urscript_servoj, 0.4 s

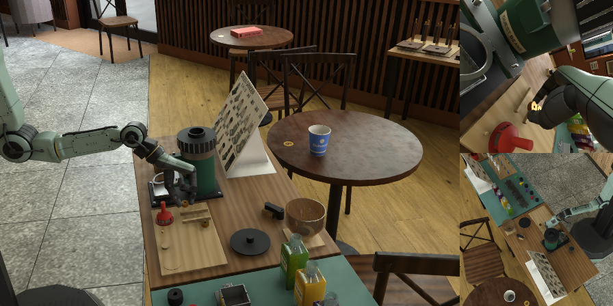R joints 11 1 98 -13 -56 -23, 588 -151 864, 3 -46 -89, 100 9 -1, 7, tips 20 39 148, 21 76 150, 8 53 80, -13 49 72. Torso joints 756. Base. Camera 446 -1311 1680, 21 85 -49, 97 -25 -1
servoj([0.1922, 0.0156, 1.7074, -0.2249, -0.9824, -0.3992])
rq_move(241)
set_thumb([0.020, 0.039, 0.148])
set_index([0.021, 0.076, 0.150])
set_middle([0.008, 0.053, 0.080])
set_ring([-0.013, 0.049, 0.072])
set_torso([0.756])
set_base([0.000, 0.000, 0.0000])

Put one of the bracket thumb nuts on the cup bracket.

servoj([0.1659, -0.1248, 2.0477, 0.0170, -1.1696, -0.6988])
rq_move(255)
set_thumb([0.021, 0.055, 0.143])
set_index([0.023, 0.059, 0.145])
set_middle([0.008, 0.054, 0.076])
set_ring([-0.013, 0.050, 0.069])
set_base([0.000, 0.000, -0.0001])
